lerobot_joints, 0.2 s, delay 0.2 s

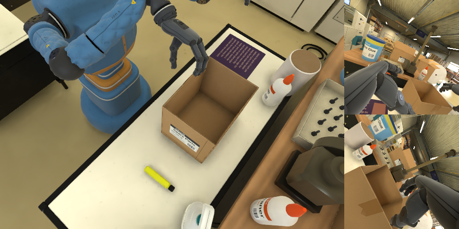R joints 124 17 -73 89 50 -100 38, 640 -90 300, 38 -39 -84, 92 26 30, 67, tips 16 5 124, 27 89 125, 6 89 125, -16 88 121. L joints 79 37 -5 111 69 -89 77, 574 229 342, 26 -88 -41, -97 -24 -10, 96, tips 17 13 122, 29 -106 124, 6 -107 125, -18 -107 121. Torso joints 219. Camera 840 -447 817, -23 36 -90, 77 64 6
{"right_j1.pos": 124.0, "right_j2.pos": 17.3, "right_j3.pos": -73.0, "right_j4.pos": 88.7, "right_j5.pos": 49.7, "right_j6.pos": -100.0, "right_j7.pos": 38.2, "right_grip.pos": 70, "right_thumb_x.pos": 16.4, "right_thumb_y.pos": 5.0, "right_thumb_z.pos": 123.9, "right_index_x.pos": 27.4, "right_index_y.pos": 88.5, "right_index_z.pos": 124.9, "right_middle_x.pos": 5.6, "right_middle_y.pos": 88.6, "right_middle_z.pos": 124.9, "right_ring_x.pos": -16.3, "right_ring_y.pos": 87.8, "right_ring_z.pos": 121.0, "left_j1.pos": 78.6, "left_j2.pos": 37.3, "left_j3.pos": -4.5, "left_j4.pos": 110.6, "left_j5.pos": 69.3, "left_j6.pos": -88.5, "left_j7.pos": 77.5, "left_grip.pos": 100, "left_thumb_x.pos": 16.8, "left_thumb_y.pos": 12.6, "left_thumb_z.pos": 122.0, "left_index_x.pos": 29.1, "left_index_y.pos": -105.9, "left_index_z.pos": 123.5, "left_middle_x.pos": 5.6, "left_middle_y.pos": -106.9, "left_middle_z.pos": 124.6, "left_ring_x.pos": -18.0, "left_ring_y.pos": -107.0, "left_ring_z.pos": 121.0, "t1.pos": 218.9}

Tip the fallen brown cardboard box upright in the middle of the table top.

{"right_j1.pos": 121.3, "right_j2.pos": 28.8, "right_j3.pos": -65.3, "right_j4.pos": 99.8, "right_j5.pos": 48.7, "right_j6.pos": -92.0, "right_j7.pos": 41.0, "right_grip.pos": 70, "right_thumb_x.pos": 16.6, "right_thumb_y.pos": 5.6, "right_thumb_z.pos": 123.6, "right_index_x.pos": 27.0, "right_index_y.pos": 88.0, "right_index_z.pos": 124.8, "right_middle_x.pos": 5.6, "right_middle_y.pos": 88.9, "right_middle_z.pos": 124.9, "right_ring_x.pos": -16.3, "right_ring_y.pos": 88.4, "right_ring_z.pos": 120.9, "left_j1.pos": 78.6, "left_j2.pos": 37.2, "left_j3.pos": -4.5, "left_j4.pos": 110.6, "left_j5.pos": 69.3, "left_j6.pos": -88.5, "left_j7.pos": 77.5, "left_grip.pos": 100, "left_thumb_x.pos": 16.8, "left_thumb_y.pos": 12.6, "left_thumb_z.pos": 122.0, "left_index_x.pos": 29.1, "left_index_y.pos": -105.9, "left_index_z.pos": 123.5, "left_middle_x.pos": 5.6, "left_middle_y.pos": -106.9, "left_middle_z.pos": 124.6, "left_ring_x.pos": -18.0, "left_ring_y.pos": -107.0, "left_ring_z.pos": 121.0, "t1.pos": 218.9}
